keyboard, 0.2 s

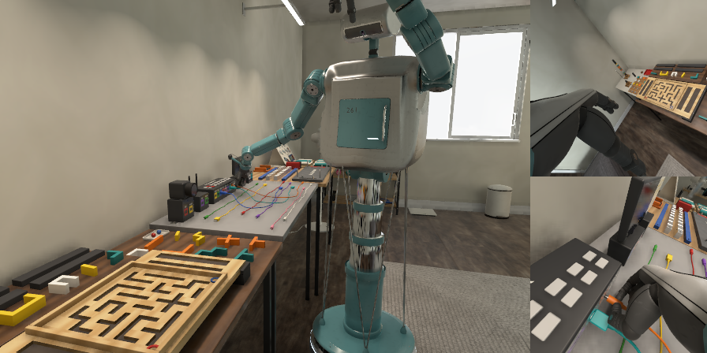R -161 405 1902, -40 90 -18, 22 28 93, 0, tips 17 36 107, 18 55 110, 6 45 62. L 199 -251 928, 0 100 0, 58 0 82, 96, tips 15 12 123, 21 -106 124, 4 -106 125. Base. Camera 436, 0 18 98, 100 0 0

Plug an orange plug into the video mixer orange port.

R> a2 r1 e1 j1
